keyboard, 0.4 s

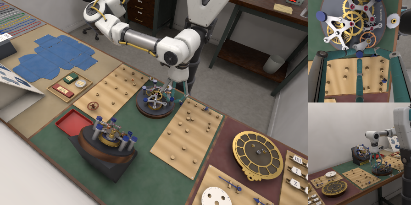R 132 610 496, 1 100 0, 92 0 38, 25, tips 0 -18 199, 16 10 199, -16 9 200. Camera 1547, 6 79 61, 100 -8 0

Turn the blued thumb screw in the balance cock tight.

> r2 q44
